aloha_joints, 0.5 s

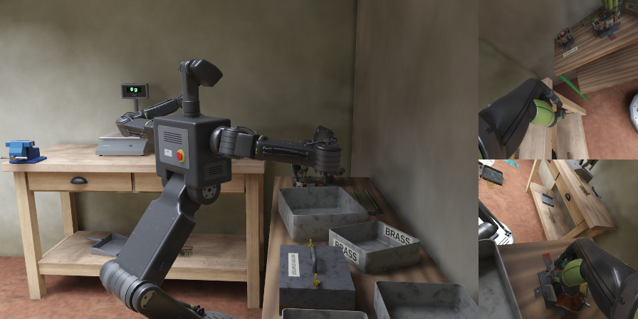R joints 76 63 -73 107 111 -69 -48, 416 -201 106, 0 0 -100, 5 100 0, 1, tips 14 35 124, 16 59 126, 6 43 75, -10 40 66, -21 39 60. L joints 107 95 -80 133 101 -73 10, 335 310 221, 1 0 -100, -87 50 -1, 0, tips 15 -36 124, 16 -58 125, 6 -43 75, -10 -40 66, -21 -39 59. Torso joints 371. Base. Camera -909 -1302 562, 65 73 -21, 74 -67 -2
[1.860, 1.666, -1.396, 2.315, 1.762, -1.280, 0.178, 0.00, 0.015, -0.036, 0.124, 0.016, -0.058, 0.125, 0.006, -0.043, 0.075, -0.010, -0.040, 0.066, -0.021, -0.039, 0.059, 1.320, 1.095, -1.279, 1.872, 1.944, -1.208, -0.830, 0.01, 0.014, 0.035, 0.124, 0.016, 0.059, 0.126, 0.006, 0.043, 0.075, -0.010, 0.040, 0.066, -0.021, 0.039, 0.060, 0.371, 0.000, 0.000, 0.000]

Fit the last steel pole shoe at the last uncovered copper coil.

[1.861, 1.663, -1.394, 2.313, 1.764, -1.283, 0.179, 0.00, 0.015, -0.036, 0.124, 0.016, -0.058, 0.126, 0.006, -0.044, 0.074, -0.010, -0.040, 0.066, -0.021, -0.039, 0.059, 1.379, 1.135, -1.254, 1.759, 1.951, -1.243, -0.761, 0.22, 0.015, 0.018, 0.124, 0.015, 0.075, 0.125, 0.006, 0.043, 0.075, -0.010, 0.040, 0.067, -0.021, 0.039, 0.060, 0.370, 0.000, 0.000, 0.000]
